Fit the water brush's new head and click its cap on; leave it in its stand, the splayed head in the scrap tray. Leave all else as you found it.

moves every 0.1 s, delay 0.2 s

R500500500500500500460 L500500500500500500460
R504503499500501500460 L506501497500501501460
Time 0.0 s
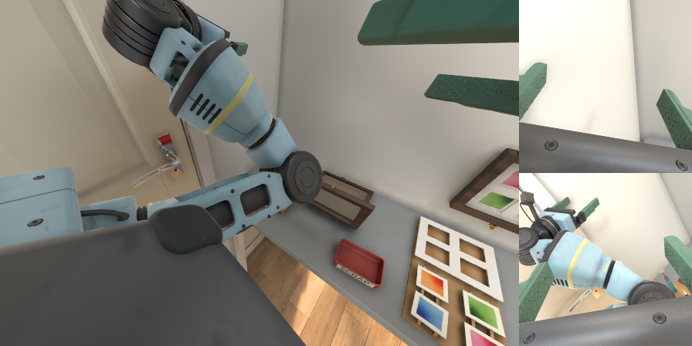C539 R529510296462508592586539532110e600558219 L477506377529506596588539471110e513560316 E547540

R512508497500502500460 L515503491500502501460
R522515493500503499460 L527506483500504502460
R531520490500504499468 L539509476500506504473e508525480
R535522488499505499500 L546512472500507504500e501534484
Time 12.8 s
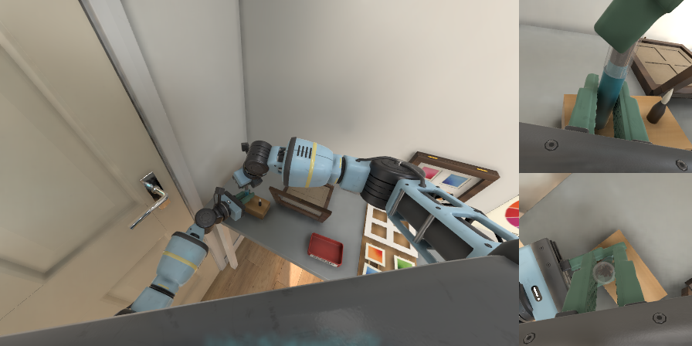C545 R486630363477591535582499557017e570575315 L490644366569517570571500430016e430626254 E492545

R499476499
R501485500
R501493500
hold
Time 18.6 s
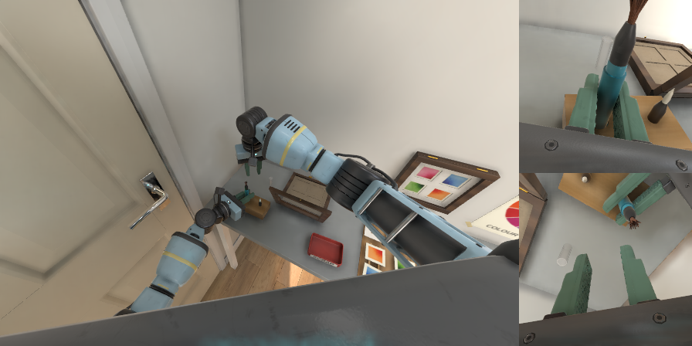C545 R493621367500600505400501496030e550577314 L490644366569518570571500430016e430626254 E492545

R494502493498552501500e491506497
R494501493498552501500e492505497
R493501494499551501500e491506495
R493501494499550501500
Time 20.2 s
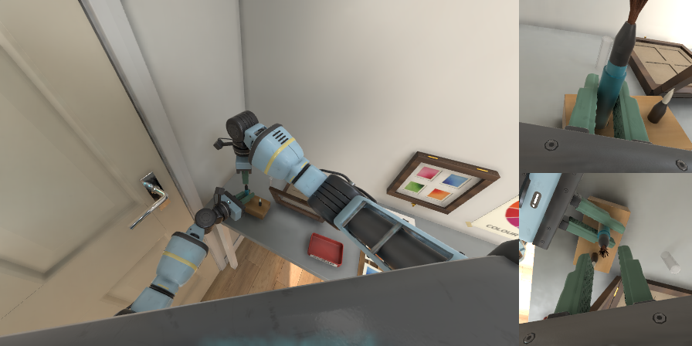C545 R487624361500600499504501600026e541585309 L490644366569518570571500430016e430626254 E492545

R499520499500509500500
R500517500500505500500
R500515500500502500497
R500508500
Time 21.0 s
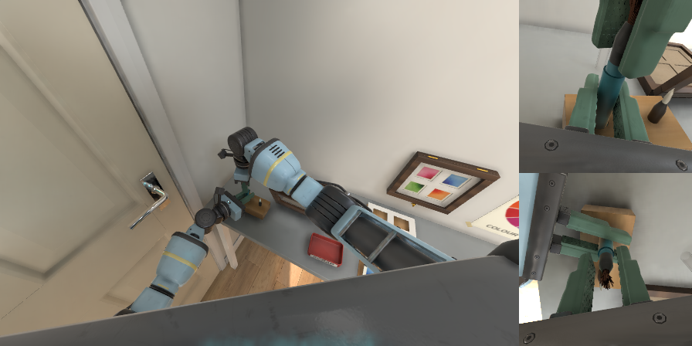C545 R487635361500600500518500598023e540590307 L490644366569518570571500430016e430626254 E492545

R500500500
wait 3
R500500500500489500500
R500500500500475500500e505495504
R500500500500460500500
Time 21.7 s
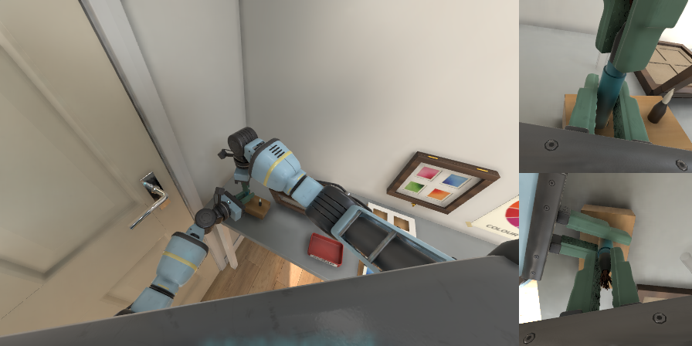C545 R487635361500600499515501599012e540590307 L490644366569518570571500430016e430626254 E492545

R500500500501450499500
R500500500501445500500
R500500500501444500500
R500500500501445500500e506491506
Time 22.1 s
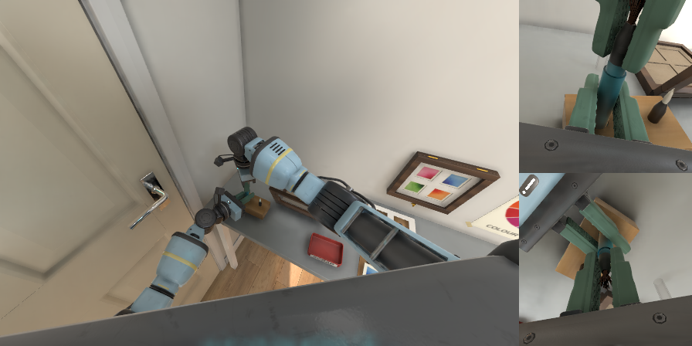C545 R487635361501600499453501589012e543587309 L490644366569518570571500430016e430626254 E492545

R499500500501445500500
R500500501501444500500
R499500500501444500500
R499500500501444500500
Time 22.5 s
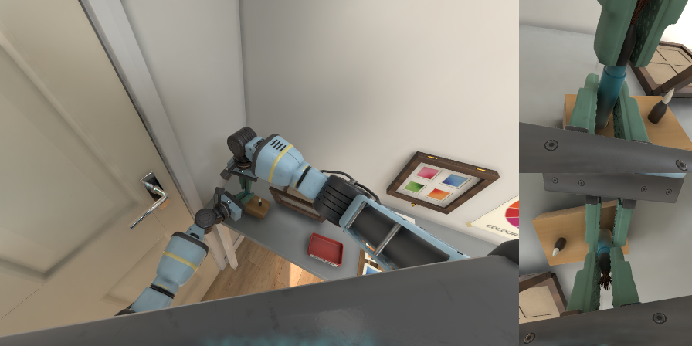C545 R487635361501600500403501524012e545583311 L490644366569518570571500430016e430626254 E492545

R499500500501444500500
R499500500501444500500
R499500500500444500500e505492505
R499500500500444500500
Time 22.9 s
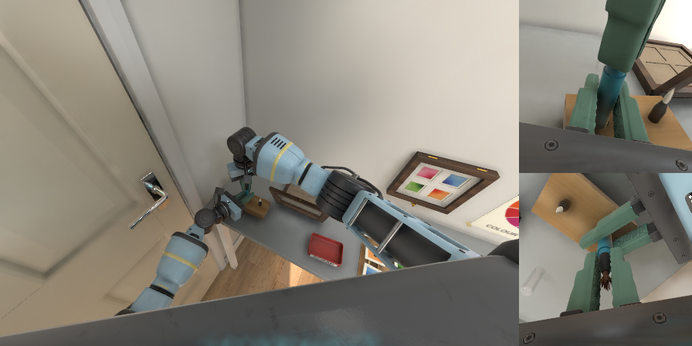C545 R487635361501600501418501443012e546581312 L490644366569518570571500430016e430626254 E492545

R499500500501445501500
R499500500501444501500
R499500500501444500500
R499500500501444500500
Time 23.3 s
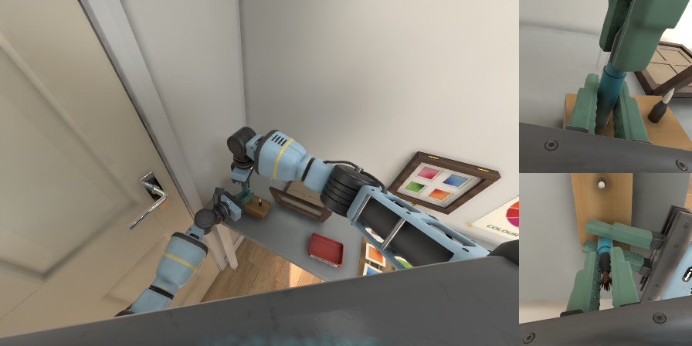C545 R487635361500600501487501401012e548578313 L490644366569518570571500430016e430626254 E492545

R499500500501444500500
R499500500501444500500e501492502
R499500499501444500500
R499500500501445500500
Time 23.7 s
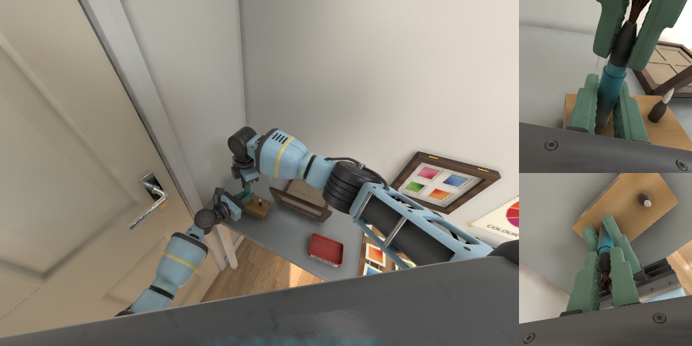C545 R487634361500600500566500425012e549575314 L490644366569517570571500430016e430626253 E492545

R499501499500445501500
R499500500500444501500
R499500500501448501500
R499500500501467501500
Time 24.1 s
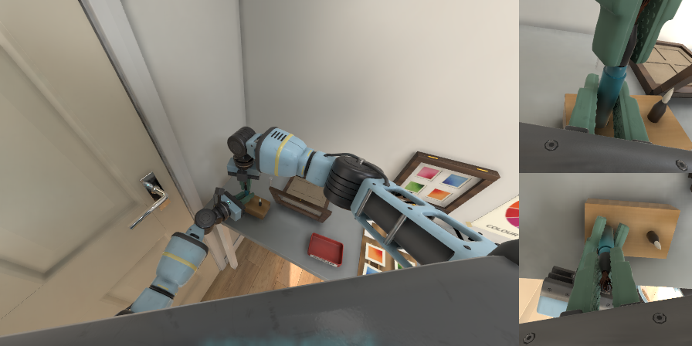C545 R487635361500600499600500499012e548574315 L490644366569518570571501430016e430626254 E492545

hold
hold
hold
R499500499500512501510
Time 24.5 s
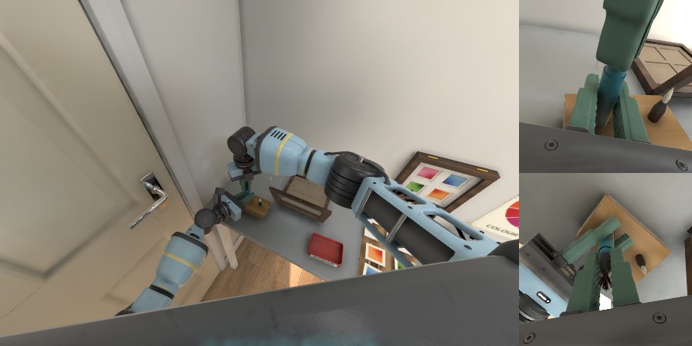C545 R487635361500600500592500538012e549573315 L490644366569518570571500430016e430626254 E492545

R499500499500526501507e501500500
R501500500499541500500
R501500501499552500500
R501501501499556500500
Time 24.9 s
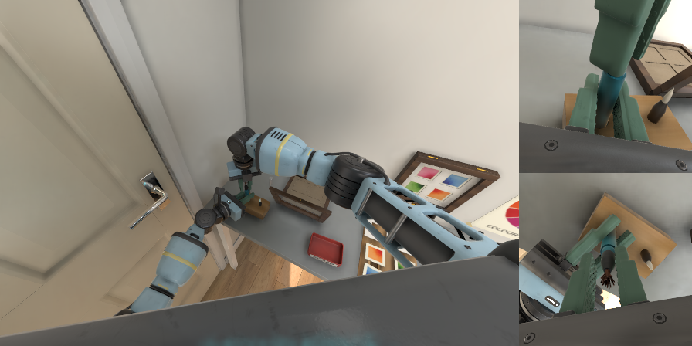C545 R487635361500600500599500513019e549574315 L490644366569518570571500430016e430626254 E492545

R500500501500557500500
R500500500500557500500e501504500
R500500500500557500500
R501500500500557500500
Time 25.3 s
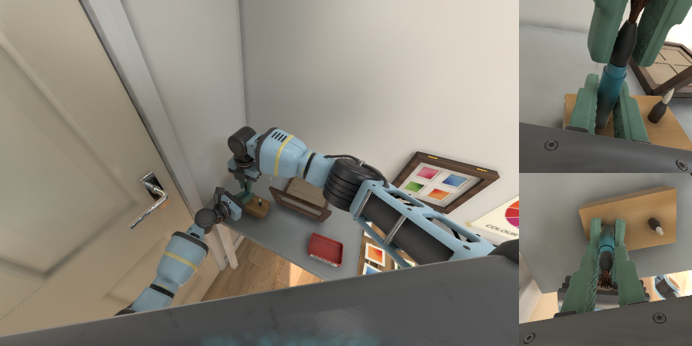C545 R487635361500600500575500434019e548576314 L490644366569518570571500430016e430626254 E492545

R500500500499557501500
R500500500499557501500
R500500500499558500500e497503498
R500500500500557500500
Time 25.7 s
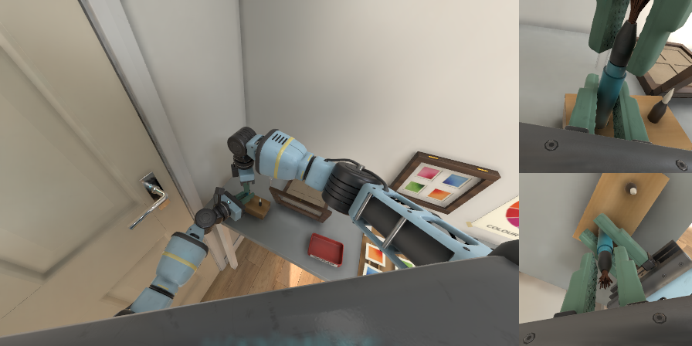C545 R487635361499600500499500400019e548579313 L490644366569518570571500430016e430626254 E492545

R500500500500557500500
R500501500499557500500 L500500500
R500500501499557500500
R500500500499557500500
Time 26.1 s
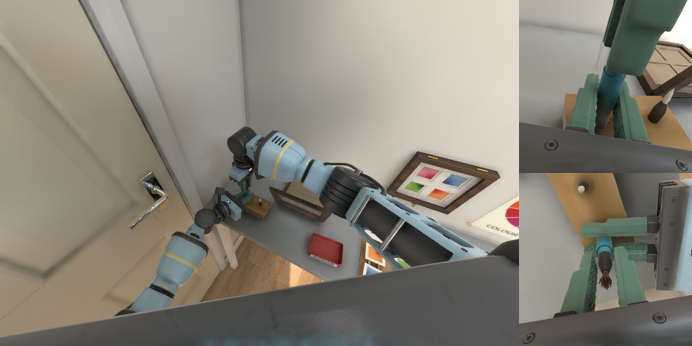C545 R487635361500600501423501436019e546581312 L490644366569518570571500430016e430626254 E492545

R500500500500557500500e498505497
R501500500500557500500
R501500500499557501500
R500500500500557501500
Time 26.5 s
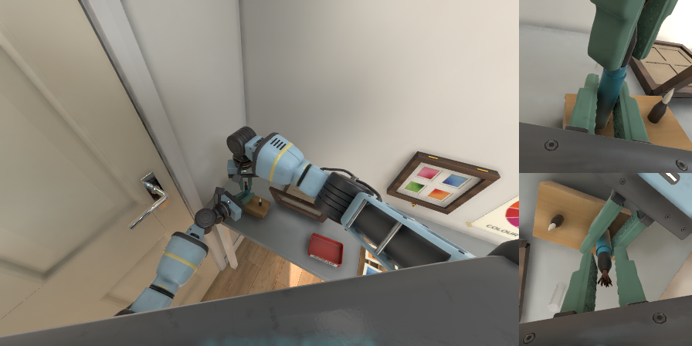C545 R487634361501600500401501517019e545584311 L490644366569518570571500430016e430626254 E492545

R500501500500557500500
R500500500499557500500e495504496
R500500500499552500489
R500500500500521500500
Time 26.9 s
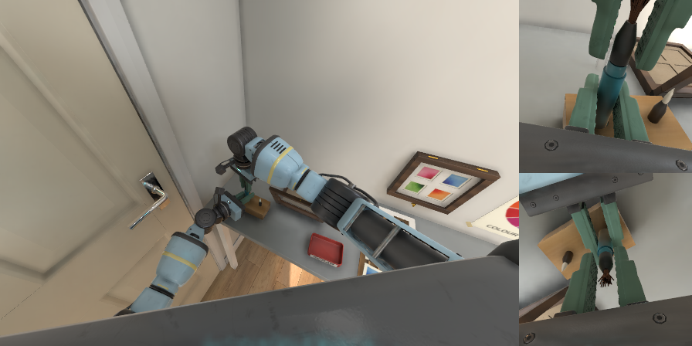C545 R487635361500600500449500586019e543587309 L490644366569518570571500430016e430626254 E492545

R500501500500487500500
R500500500501462500500
R500500500501449500500
R500500500501443500500
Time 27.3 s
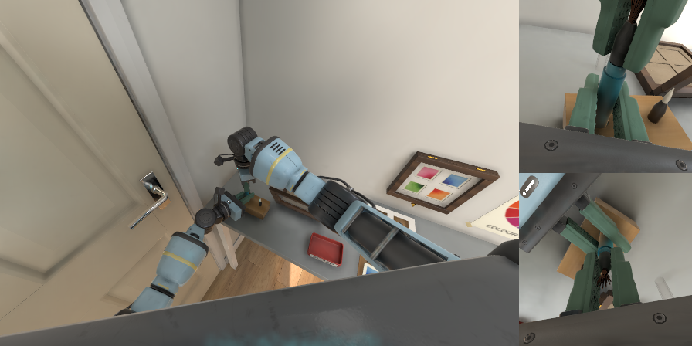C545 R487635361500600499462501593012e543587309 L490644366569518570571500430016e430626254 E492545

R500500500501443500500e506491506
R500500500501443500500
R499500500501443500500
R499500500501443500500
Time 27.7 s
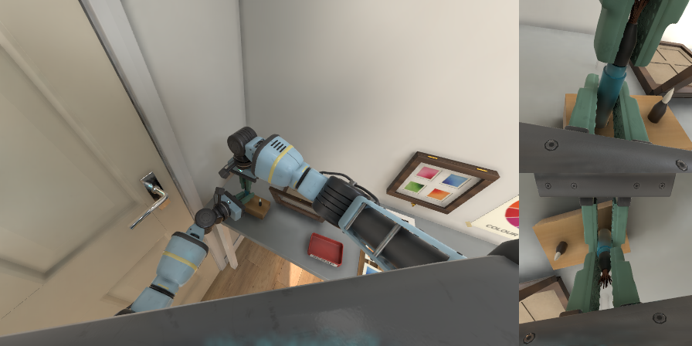C545 R487635361501600500406501533012e545584311 L490644366569518570571500430016e430626254 E492545

R499500500501443500500
R500500500500443500500
R500500500500442500500e505492505
R500500500501442500500
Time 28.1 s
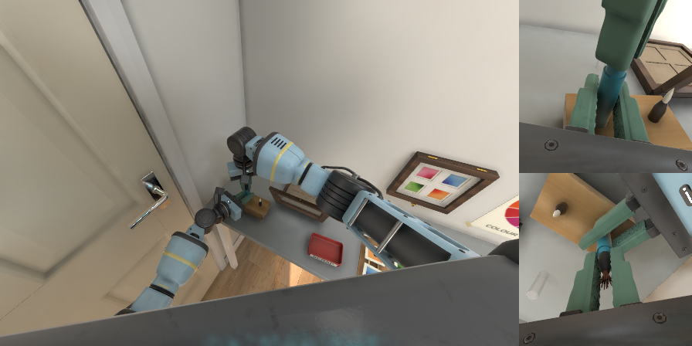C545 R487635361501600501414501450012e546581312 L490645366569518570571500430016e430626254 E492545

R500500500501443500500
R500500500501443500500
R499500500500443500500
R499500500500443500500
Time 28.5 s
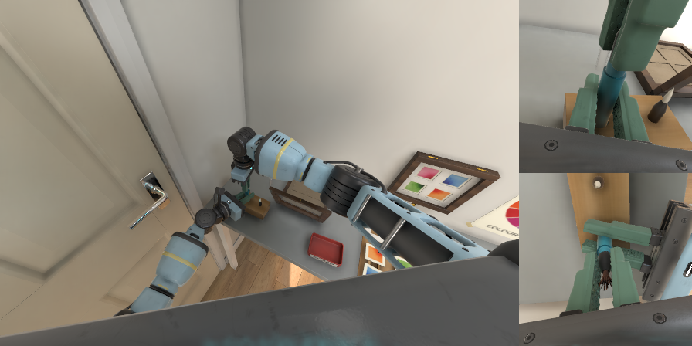C545 R487634361500600501483501402012e548578314 L490644366569518570571500430016e430626254 E492545

R499500500501443500500
R500500500501443500500e503492503
R500500500501443500500
R500500500501443500500
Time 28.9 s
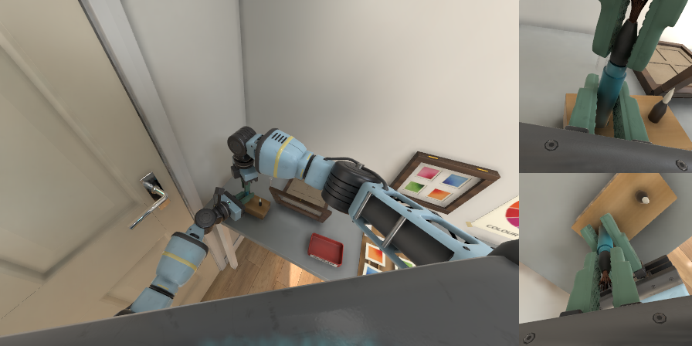C545 R487634361500600500564500423012e548575315 L490644366569518570571500430016e430626254 E492545

R499500500501443501500
R499500500501442501500
R499500500501446501500
R499500500501467501500
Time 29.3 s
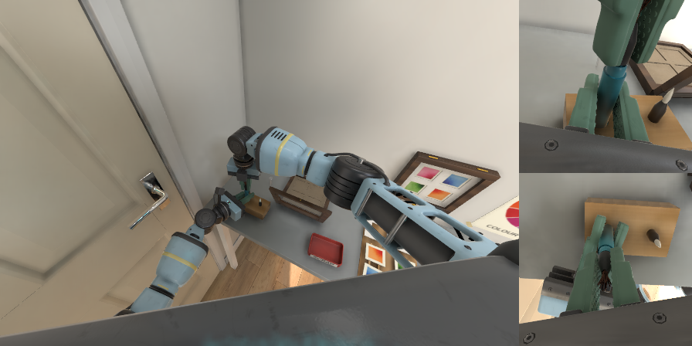C545 R487634361500600499600500498012e549574315 L490644366569518570571500430016e430626254 E492545

R499500500500489501500
hold
hold
R500500499500512501510
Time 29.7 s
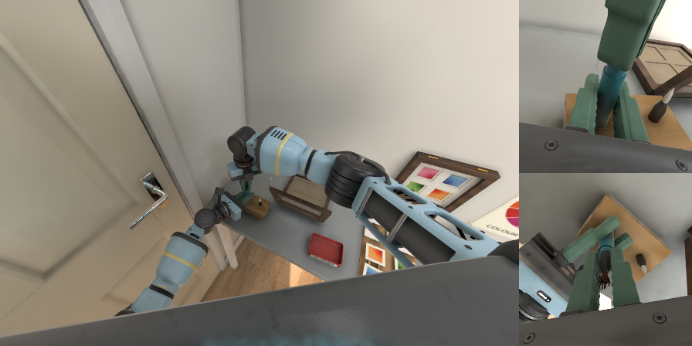C545 R487634361500600500593500538012e549573315 L490644366569518570571500430016e430626254 E492545

R500500500500526501507e501499500
R500500500500540500500
R500500501499551500500
R500502500499556501500
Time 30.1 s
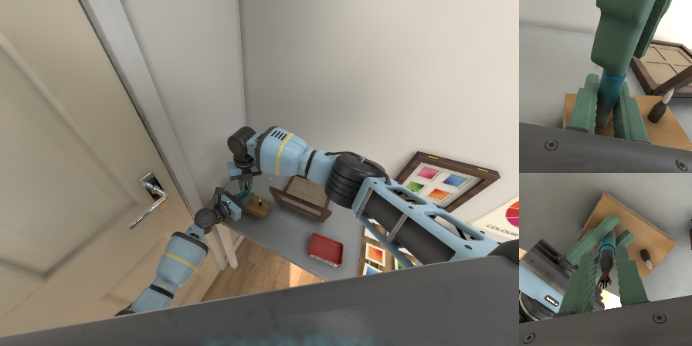C545 R487634361500600500599500513019e549573315 L490644366569518570571500430016e430626254 E492545

R500500500500558500500
R500500500499558500500e500504500
R500500500499557500500
R501499501500557500500
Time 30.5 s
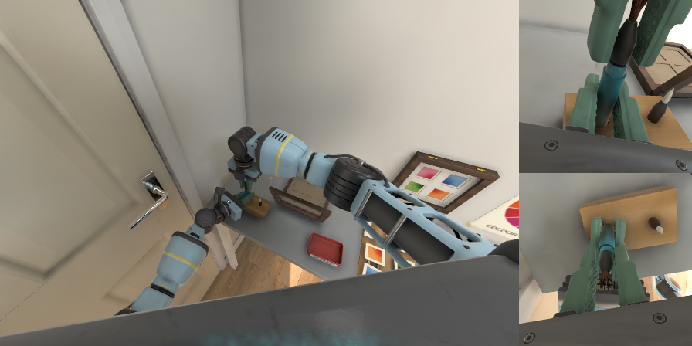C545 R487635361500600500575501434019e548576315 L490645366569518570571500430016e430626254 E492545

R500499500500557500500
R500500500499557500500
R500501500499557500500
R500500500500557500500e498503498
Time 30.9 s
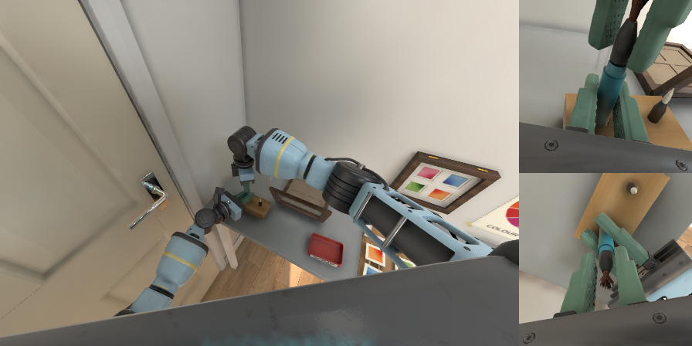C545 R487634361500600501498501400019e548578313 L490644366569518570571500430016e430626254 E492545

R500501500500557500500
R501500500500557500500
R500501499499557501500
R500499500499557501500
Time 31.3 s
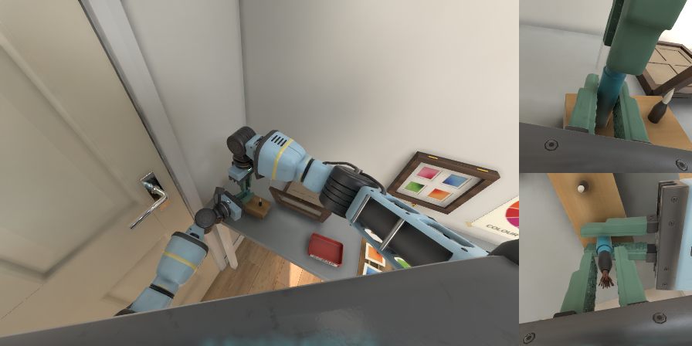C545 R487634361501600501423501436019e547581312 L490644366569518570571500430016e430626254 E492545

R500500500499557500500
R500500500500557500500e497504497
R500501500500557500500
R500500501500557500500
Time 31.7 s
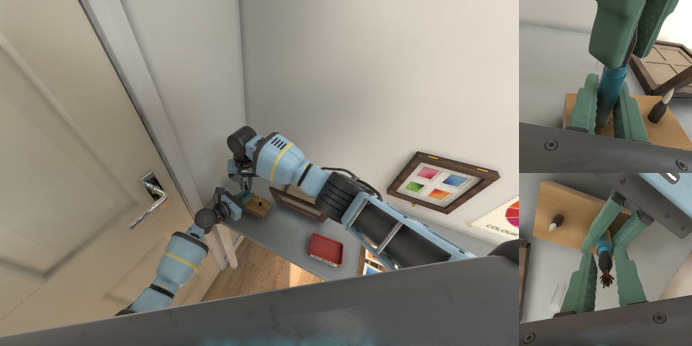C545 R487634361501600500401501517019e545584311 L490644366569518570571500430016e430626254 E492545

R500501500499557501500
R500500500499557501500
R500499500500551500489e497505497
R500500500500521500500
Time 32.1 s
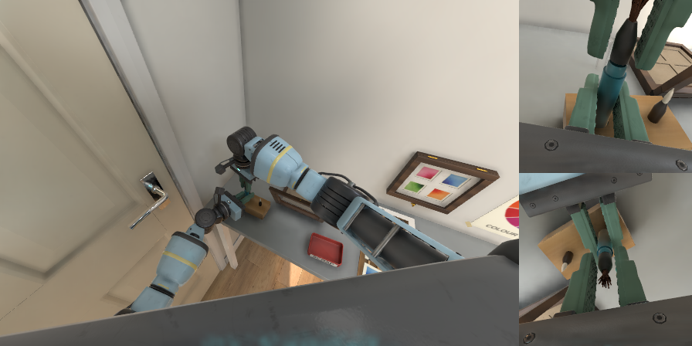C545 R487635361500600499449501586019e542587309 L490645366569518570571500430016e430626254 E492545

R500500500500487500500
R500500500501462500500
R500500500501449500500
R500500500501444499500
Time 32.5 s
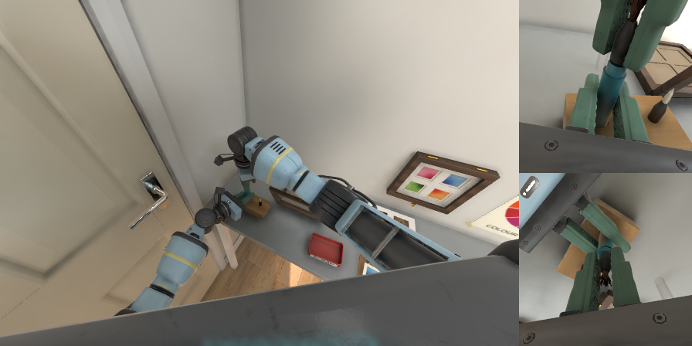C545 R487634361500600499462501592012e543587309 L490644366569518570571500430016e430626254 E492545

R500500500501443499500
R500500500500443500500
R500500500500443500500e506491506
R500500500501442500500
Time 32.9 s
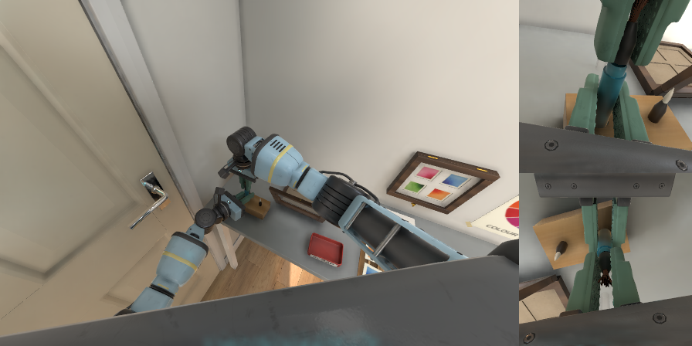C545 R487634361501600500406501533012e545584311 L490644366569518570571500430016e430626254 E492545

R500500500501442500500
R499500500500443500500
R499500500500443500500
R499500500501443501500
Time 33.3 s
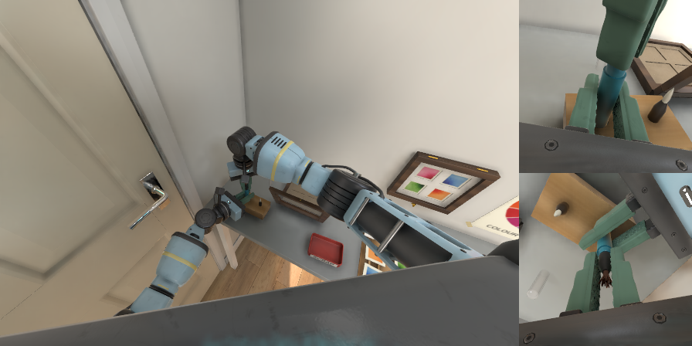C545 R487634361501600500414501449012e547580312 L490644366569518570571500430016e430626254 E492545

R500500500501443501500
R500500500500443500500e503491503
R499500500500443499500
R499500500501443500500
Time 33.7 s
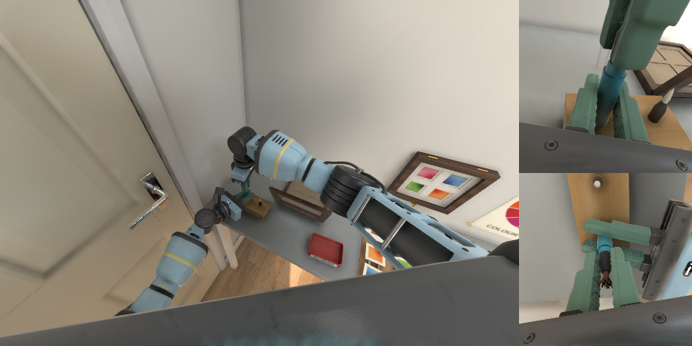C545 R487634361500600501483500401012e548578314 L490644366569518570571500430016e430626254 E492545

R500500500501443500500
R500500500501443500500
R499500500501443500500
R499500500501443500500e502493503
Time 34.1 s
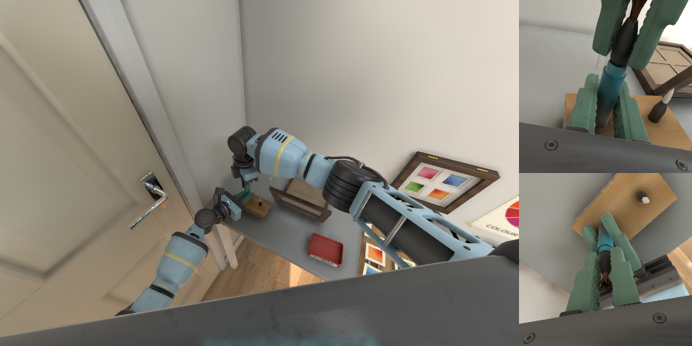C545 R487634361500600500564500423012e548576315 L490644366569518570571500430016e430626254 E492545

R499500500501443501500
R500500500501442501500
R500500500501446501500
R499500500500467500500
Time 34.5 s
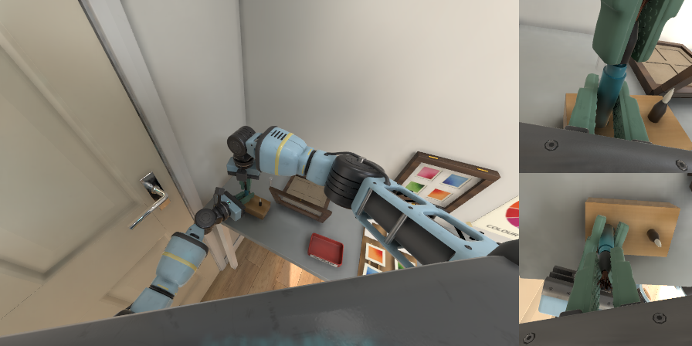C545 R487634361500600500600500498012e549573315 L490644366569518570571500430016e430626254 E492545

hold
R499500499500498501500
hold
hold
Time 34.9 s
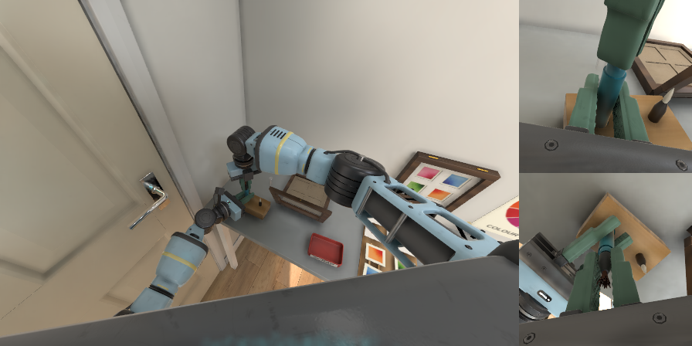C545 R487634361500600500593500538012e549572315 L490644366569518570571500430016e430626254 E492545

R499500500500512501510
R499500500499526501507
R500500500499541501500e500501499
R501500500500552500500
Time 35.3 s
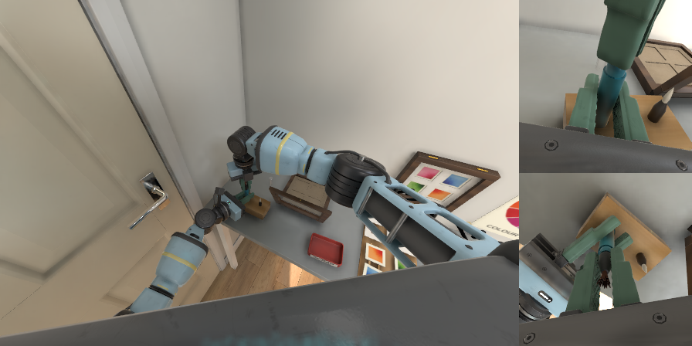C545 R487634361500600500596500527022e549573315 L490644366569518570571500430016e430626254 E492545

R501500501500556500500
R501501500499557500500
R500500500499557500500
R500500500499557500500e499503499
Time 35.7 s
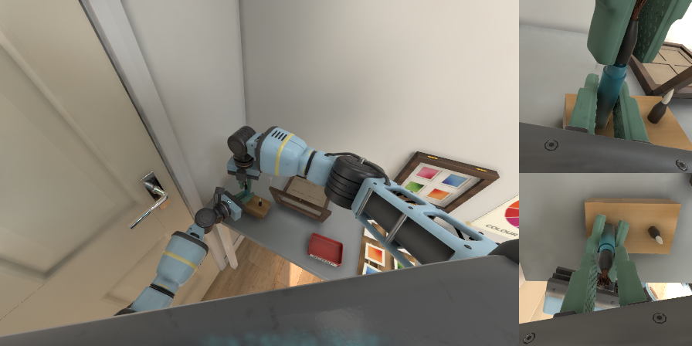C545 R487634361499600500588501452019e549575315 L490645366569518570571500430016e430626254 E492545

R500500500500557500500
R500500501500557500500
R500500500499557500500
R500500500499557500500
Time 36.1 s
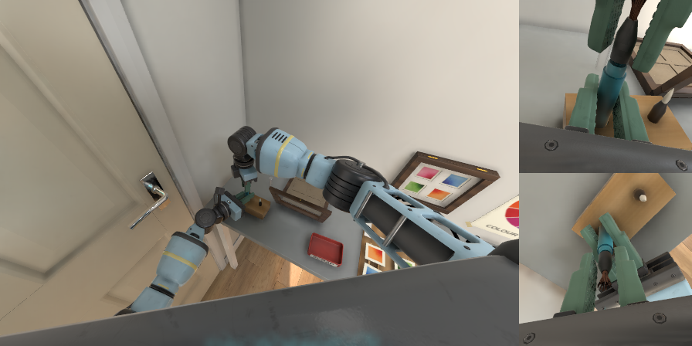C545 R487634361500600501520501402019e548577314 L490644366569518570571500430016e430626254 E492545

R500500500500557500500
R500500500500557500500e499504499
R500500500499557501500
R500500501499557501500
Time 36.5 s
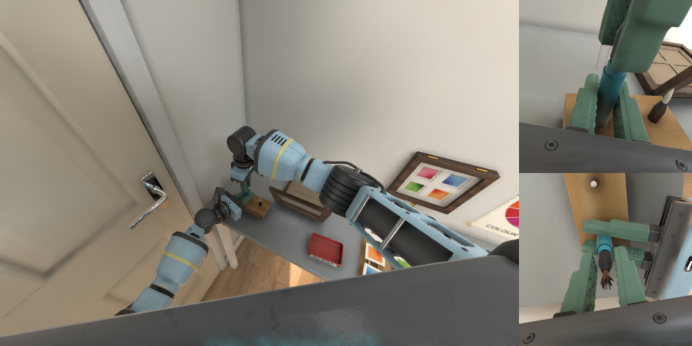C545 R487634361501600501439501421019e547580313 L490644366569518570571500430016e430626254 E492545

R500500500500557500500
R500500499500557500500
R500500500499557500500
R501500500499557500500e496504497
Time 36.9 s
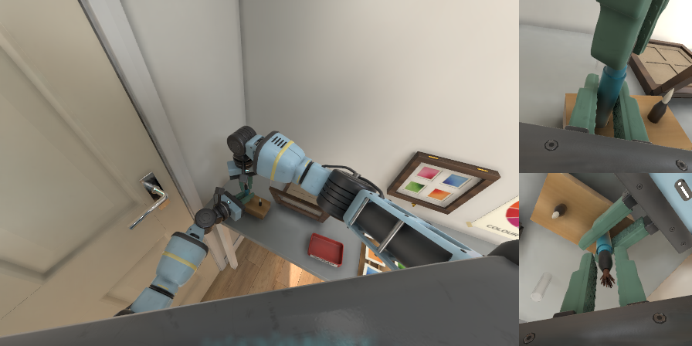C545 R487634361501600500400501496019e546583311 L490644366569518570571500430016e430626254 E492545

R500500500500557500500
R500500500500557500500
R500501500499557500500
R500500501500552501489
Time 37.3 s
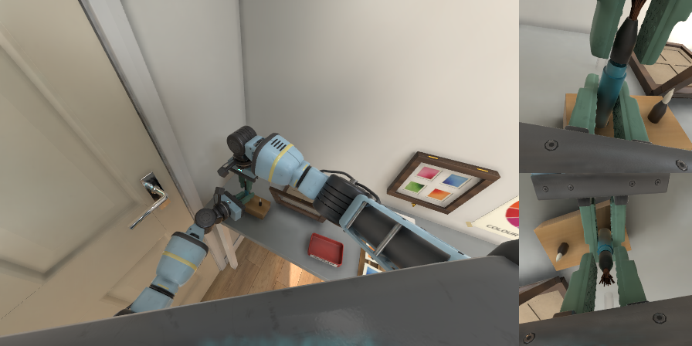C545 R487634361501600500432501573019e543586309 L490644366569518570571500430016e430626254 E492545

R500500500500521500500
R500500500500487500500e503496503
R500500500501462500500
R500500500501448500500
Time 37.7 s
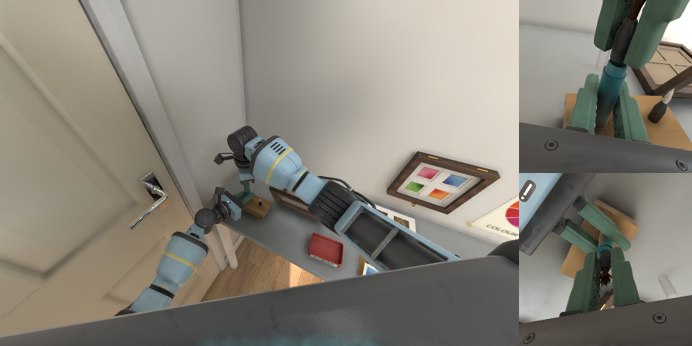C545 R487634361501600499475501597012e543587309 L490644366569518570571500430016e430626254 E492545

R500500500500443500500
R500500500500443500500
R500500500501443500500
R499500500501443500500e506491505
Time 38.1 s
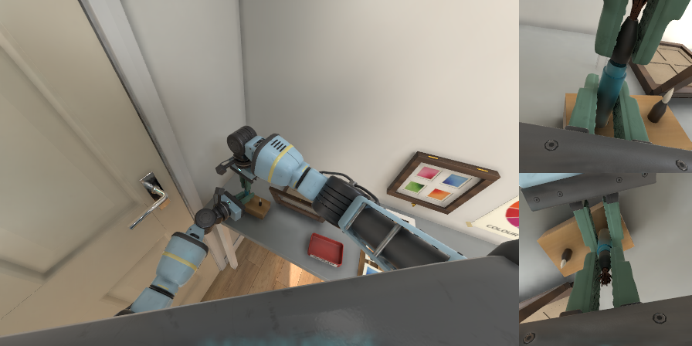C545 R487634361500600499415501552012e545584311 L490644366569518570571500430016e430626254 E492545

R499500500501443500500
R500500500501443500500
R500500500501443500500
R500500500500443500500
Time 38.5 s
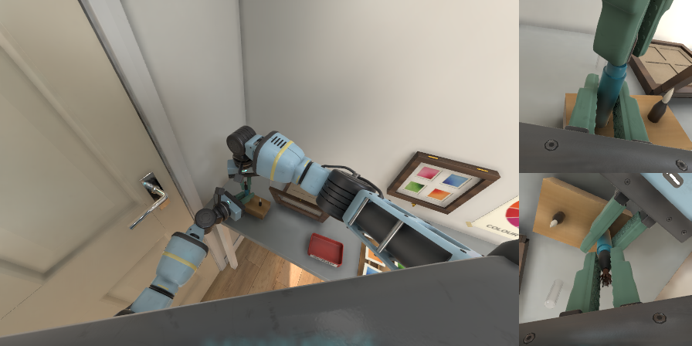C545 R487634361501600500405501469012e547581312 L490644366569518570571500430016e430626254 E492545

R500500500500443500500
R500500500501443500500
R500500500501443500500e503492503
R500500500500443500500
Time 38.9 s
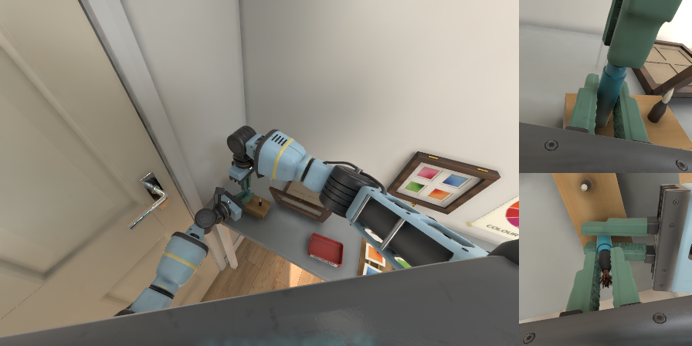C545 R487634361500600501462500407012e548579313 L490644366569518570571500430016e430626254 E492545

R500500500501443500500
R500501500501443500500
R500500500501443500500
R500500500501443500500
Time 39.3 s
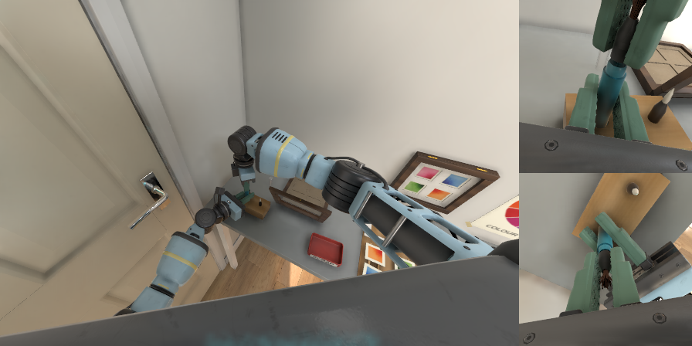C545 R487634361499600500545500411012e549576314 L490644366569518570571500430016e430626254 E492545

R500500500501442500500e502492503
R500500500501442500500
R500500500501443500500
R500500500501447500500
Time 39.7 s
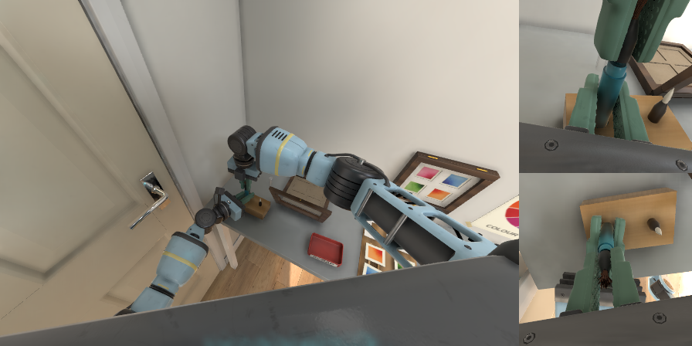C545 R487634361500600500597500478012e549573315 L490644366569518570571500430016e430626254 E492545

R500501500500467500500
R500501500500489500500
R499501500500498500500
hold
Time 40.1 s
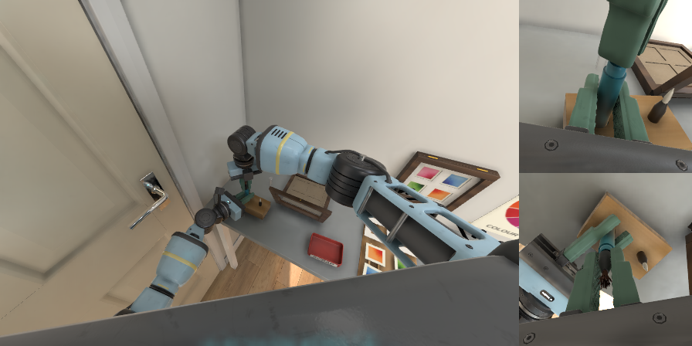C545 R487634361500600499593500538012e549572316 L490644366569518570571500430016e430626254 E492545

hold
R500499500
R500497500
R500495500
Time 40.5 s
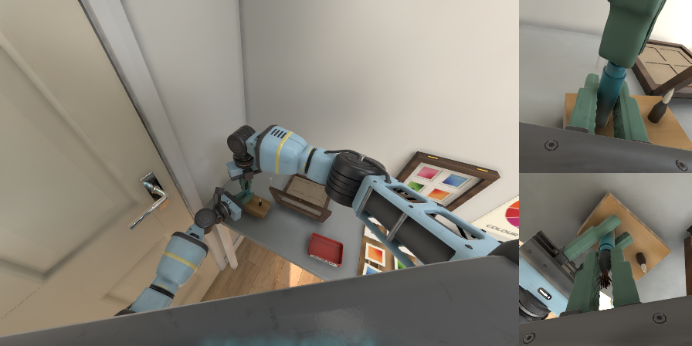C545 R487634361500600499592500538012e549572316 L490644366569518570571500430016e430626254 E492545

R500494500
R500496500
hold
hold
